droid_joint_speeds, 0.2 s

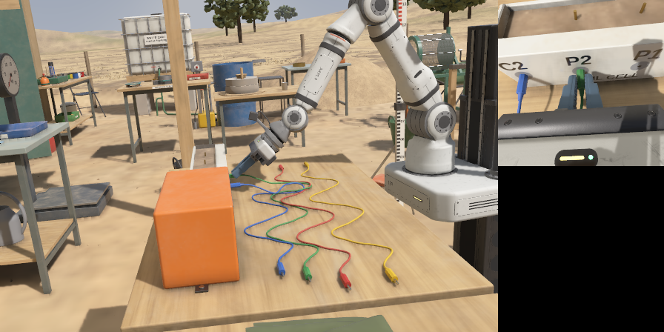R joints -5 26 120 -149 20 -22, 682 13 59, 78 -11 -62, -14 -99 0, 11. Torso joints 370. Camera 898 1251 431, -19 -94 -27, -97 22 -8

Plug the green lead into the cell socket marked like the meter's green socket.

[0.00, 0.01, 0.00, -0.02, 0.01, 0.02, 1.00, 0.000]
